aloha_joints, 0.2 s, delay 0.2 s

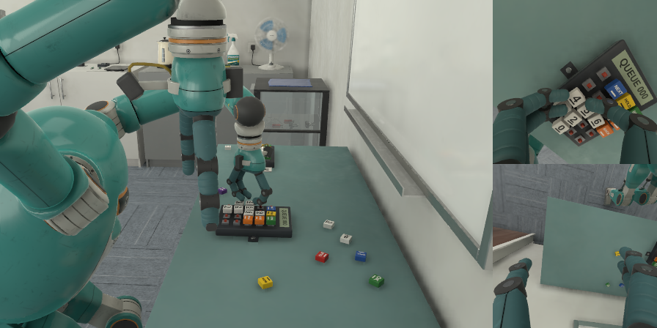R joints 69 143 -24 77 -49 116 79, 311 -540 317, 0 0 -100, 0 100 0, 126, tips 0 -75 146, 12 74 147, -12 74 147. L joints 137 42 -84 98 -75 86 28, 473 -22 42, 1 0 -100, 55 -83 0, 21, tips 0 22 130, 12 -15 131, -12 -17 130. Torso joints 272. Base. Camera 273 -996 512, 18 92 -35, 98 -19 0
[2.399, 0.737, -1.464, 1.715, -1.300, 1.499, 0.496, 0.17, 0.000, 0.022, 0.130, 0.012, -0.015, 0.131, -0.012, -0.017, 0.130, 1.212, 2.502, -0.421, 1.339, -0.855, 2.018, 1.378, 1.00, 0.000, -0.075, 0.146, 0.012, 0.074, 0.147, -0.012, 0.074, 0.147, 0.272, 0.000, 0.000, 0.000]

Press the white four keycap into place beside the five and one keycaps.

[2.400, 0.738, -1.463, 1.716, -1.299, 1.500, 0.497, 0.14, 0.000, 0.017, 0.130, 0.012, -0.016, 0.131, -0.012, -0.016, 0.130, 1.212, 2.502, -0.421, 1.340, -0.855, 2.018, 1.378, 1.00, 0.000, -0.075, 0.146, 0.012, 0.074, 0.147, -0.012, 0.074, 0.147, 0.272, 0.000, 0.000, 0.000]
